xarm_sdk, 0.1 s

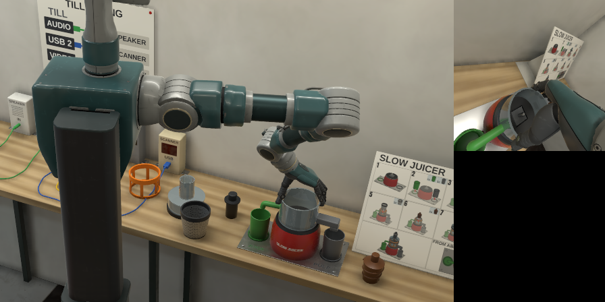R 320 -484 924, -2 3 -100, 29 -96 -3, 96, tips 15 -12 123, 22 109 123, 4 109 124, -13 106 121, -28 101 104. Base. Camera -1188 -296 1989, 85 1 -52, 5 -100 6
arm.set_servo_cartesian([319.6, -483.7, 924.3, -178.2, 0.5, 17.1])
arm.set_gripper_position(850)
arm.move_thumb(15.5, -11.9, 122.7)
arm.move_index(21.9, 108.7, 122.5)
arm.move_middle(3.9, 109.1, 123.9)
arm.move_ring(-13.2, 105.8, 121.5)
arm.move_little(-27.8, 100.6, 104.3)
base.move(0.0, 0.0, 0.0)

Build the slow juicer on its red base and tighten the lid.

arm.set_servo_cartesian([319.6, -485.0, 922.6, -178.8, 0.6, 17.1])
arm.set_gripper_position(807)
arm.move_thumb(16.4, 31.2, 123.4)
arm.move_index(20.4, 83.6, 128.1)
arm.move_middle(4.4, 94.4, 125.4)
arm.move_ring(-12.2, 99.8, 122.5)
arm.move_little(-28.0, 102.2, 104.1)
base.move(0.2, -0.1, 0.0)
